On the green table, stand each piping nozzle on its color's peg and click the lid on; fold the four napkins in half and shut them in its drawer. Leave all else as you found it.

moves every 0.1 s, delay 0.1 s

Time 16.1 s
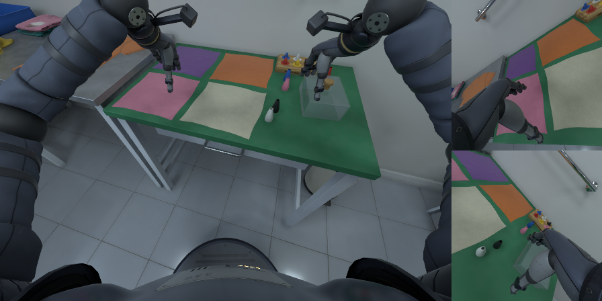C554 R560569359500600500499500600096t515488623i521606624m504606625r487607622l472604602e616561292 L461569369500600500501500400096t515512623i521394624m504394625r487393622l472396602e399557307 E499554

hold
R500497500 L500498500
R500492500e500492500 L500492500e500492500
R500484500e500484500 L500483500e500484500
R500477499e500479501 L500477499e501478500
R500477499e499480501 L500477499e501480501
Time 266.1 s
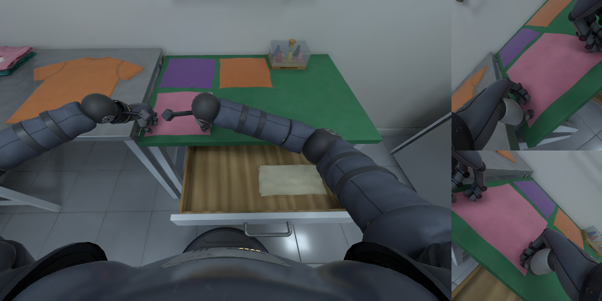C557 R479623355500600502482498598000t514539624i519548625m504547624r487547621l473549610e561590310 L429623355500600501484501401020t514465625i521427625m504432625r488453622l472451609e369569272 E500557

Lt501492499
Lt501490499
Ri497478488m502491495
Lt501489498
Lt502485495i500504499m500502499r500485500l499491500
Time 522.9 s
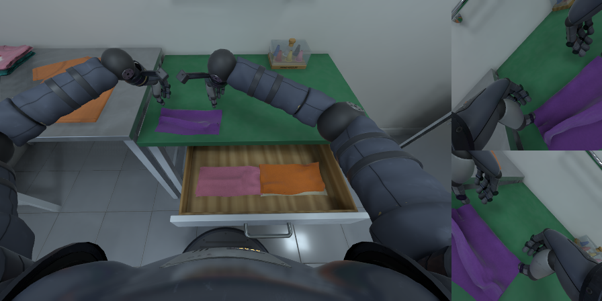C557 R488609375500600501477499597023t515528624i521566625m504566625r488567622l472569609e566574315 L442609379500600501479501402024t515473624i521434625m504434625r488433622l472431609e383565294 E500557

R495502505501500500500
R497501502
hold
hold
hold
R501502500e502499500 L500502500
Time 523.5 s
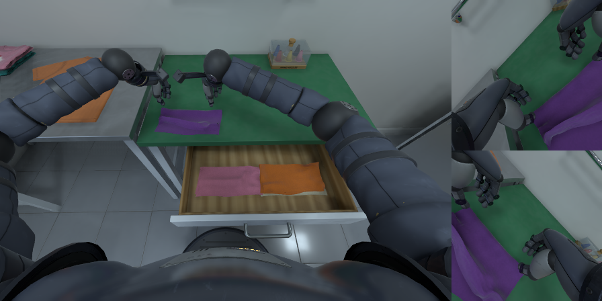C557 R485609377500600501477498597023t515528624i521566625m504566625r488567622l472569609e563574316 L442609379500600501479501402024t515473624i521434625m504434625r488433622l472431609e383565294 E500557

R501505500e502499500 L500505500
R501507500 L501508500
R501510500 L501510500
R502512500 L501511501
R502512500 L501512501
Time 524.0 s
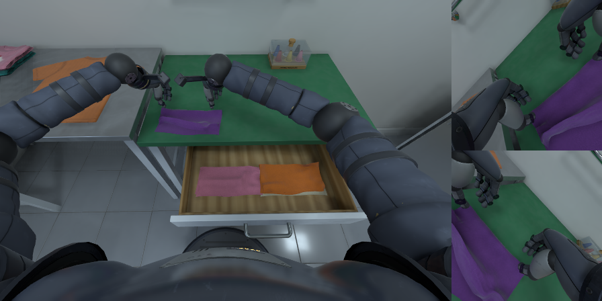C557 R486613377500600501477499597023t515528624i521566625m504566625r488567622l472569609e564576315 L442613379500600501479501402024t515473624i521434625m504434625r488433622l472431609e384567294 E500557

R502512500 L502513500e501501501
R501513500 L502513500e501501501
R501512500 L501511501
R501509500 L501510501
R501507500 L501507500
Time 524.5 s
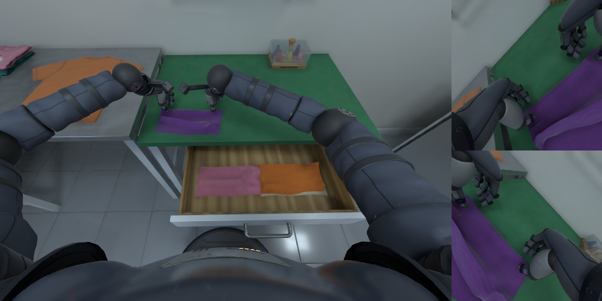C557 R487620377500600501477499597023t515528624i521566625m504566625r488567622l472569609e564579314 L443620379500600501479501402024t515473624i521434625m504434625r488433622l472431609e385569294 E500557

R501505500 L501504500
hold
hold
hold
L499501500
R500501500
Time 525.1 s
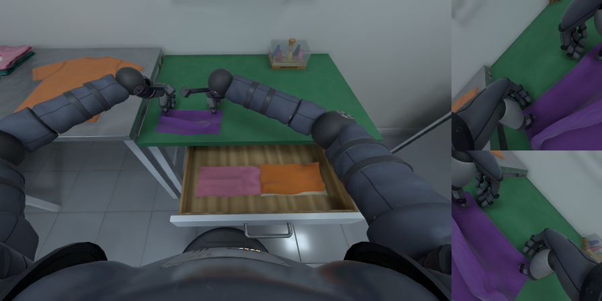C557 R487622377500600501477498597023t515528624i521566625m504566625r488567622l472569609e564579314 L443622380500600501479501402024t515473624i521434625m504434625r488433622l472431609e385570294 E500557

L500502500
L500503500
R500501500 L500503500
L500503500
R500501500 L500503499
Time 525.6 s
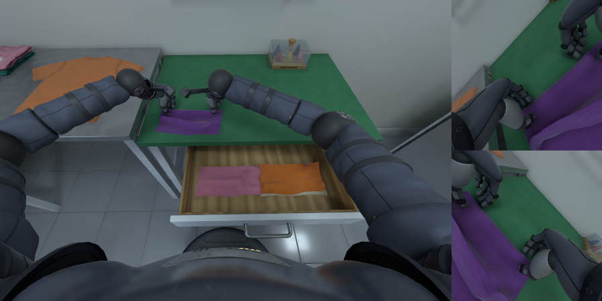C557 R487622377500600502477498597023t515528624i521566625m504566625r488567622l472569609e564580314 L443623380500600502479502402024t515473624i521434625m504434625r488433622l472431609e385570294 E500557

R500501500 L500504499t500500501
R500502500 L500504500
hold
R500502500 L500504500
hold
Rt500505500i500496500m500496500r500495500l500495500 Lt500494500i500505500m500505500r500505500l500505500
R500502500 L499504499
